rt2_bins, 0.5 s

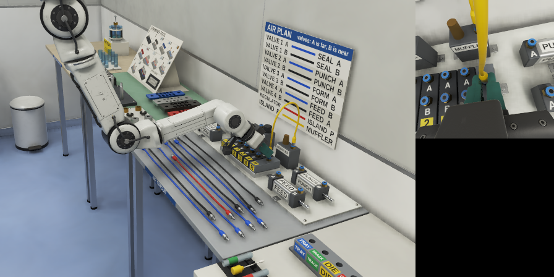R 861 -339 940, 67 -30 -68, -41 -91 0, 12. Base. Camera -377 -982 1615, 73 53 -42, 61 -79 5

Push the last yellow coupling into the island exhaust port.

0 127 128 118 129 133 127 254 128 128 128
